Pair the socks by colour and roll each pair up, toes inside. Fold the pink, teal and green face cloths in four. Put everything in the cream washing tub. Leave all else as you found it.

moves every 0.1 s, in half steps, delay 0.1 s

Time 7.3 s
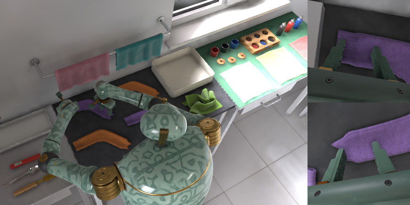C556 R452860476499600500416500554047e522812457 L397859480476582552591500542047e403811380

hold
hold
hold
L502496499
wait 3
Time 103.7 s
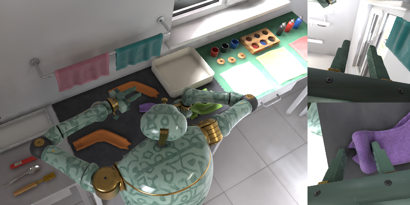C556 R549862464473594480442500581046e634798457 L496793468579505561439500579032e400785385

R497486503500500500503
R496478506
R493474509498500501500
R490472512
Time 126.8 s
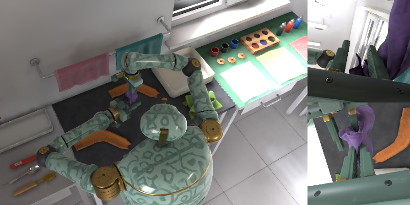C556 R488797469500600499437501578007e558761480 L496813468578505563437500578032e402803383

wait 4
R502494499
R504488499
R504480500
R506476500503498501500
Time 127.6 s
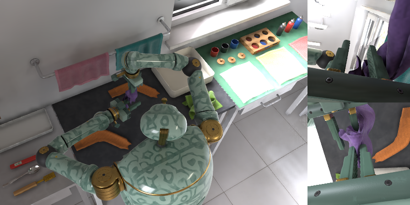C556 R489796469500600499437501578007e558760480 L496813468578505563437500578032e402803383

R506474498
R507476497
R509482495
R510488494
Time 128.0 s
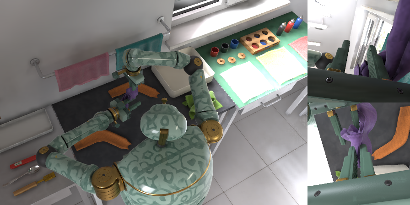C556 R490791469500600500437500577007e559757479 L496813468578505563437500578032e402803383

R509494495
R506498493
hold
hold
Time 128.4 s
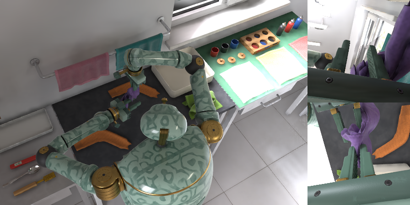C556 R491790468500600501437499578007e561756479 L496813468578505563437500578032e402803383

R502498499
hold
hold
hold
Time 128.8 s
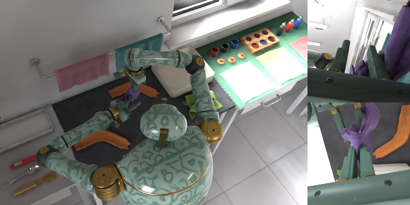C556 R491790468500600500437500577007e561755479 L496813468578505563437500578032e402803383

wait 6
L500500500500500500503
R500500500 L500500500500500500510
R501500502
R501502502 L501498497500500500515
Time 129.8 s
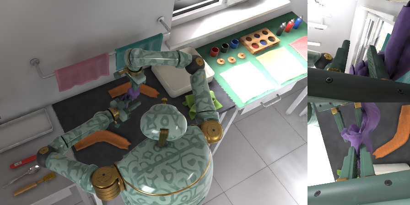C556 R491790468500600500437500577007e561755479 L496813468578506563437500578032e402804383

R501504502500502500500
R499506503 L502498499500500500516
R499508503
R500512500
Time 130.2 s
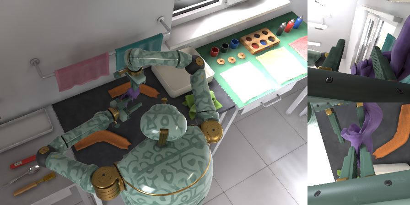C556 R491791469500600500437500578007e561756479 L496813468578505563437500578048e402803383

R502516499
R500516500
R500518500
R498518501
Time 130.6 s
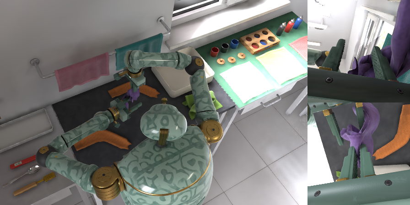C556 R491794469500600500437500578007e561758480 L496813468578506563437500578048e402803383

R498516501
R500516500
R500514500
R501510502
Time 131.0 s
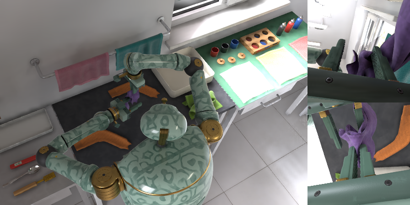C556 R491798469500600500437500578007e561761481 L496813468578506563437500578048e402803383

hold
hold
hold
R500500496 L499500498500500500496
